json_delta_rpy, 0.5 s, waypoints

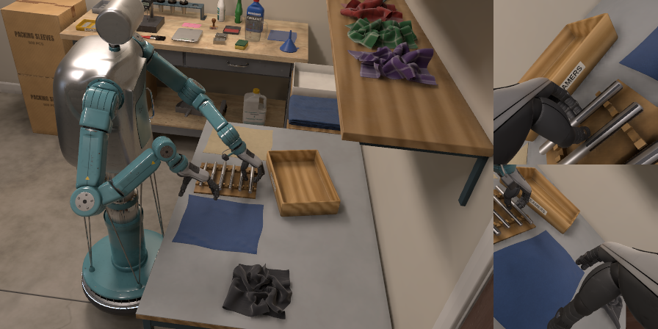R 358 -309 970, 0 0 -100, 100 0 0, 96, tips 15 -12 123, 21 106 124, 4 106 125. L 557 -29 826, 0 0 -100, -100 10 0, 23, tips 15 -28 124, 21 -66 125, 4 -66 125. Base. Camera 446 -1463 1960, 5 80 -59, 100 -2 6

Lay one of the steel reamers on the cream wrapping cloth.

{"left": {"position": {"x": 0.1, "y": 0.0, "z": 0.1}, "rotation": {"roll": -0.1, "pitch": 0.0, "yaw": 0.5}, "grip": 0.07, "thumb": {"thumb_x": 0.1, "thumb_y": -7.0, "thumb_z": 0.0}, "index": {"index_x": 0.0, "index_y": 9.0, "index_z": 0.1}, "middle": {"middle_x": 0.0, "middle_y": 10.0, "middle_z": 0.1}}}
